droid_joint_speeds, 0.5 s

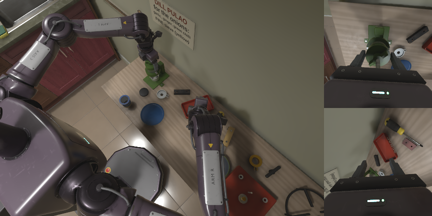R joints 56 71 -57 116 -59 -17 9, 533 -242 200, 52 25 -82, -74 -34 -58, 68. L joints 99 12 -116 58 -73 19 -53, 609 115 153, 0 0 -100, -18 -98 0, 74. Torso joints 827. Base. Camera 237 -373 952, 24 32 -92, 62 -78 -11

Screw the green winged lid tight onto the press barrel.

[0.00, 0.00, 0.00, 0.00, -0.01, 0.00, 0.00, 0.39, 0.01, 0.00, -0.02, 0.00, 0.01, 0.02, 2.03, 0.33, -0.002, 0.000, 0.000, 0.000]
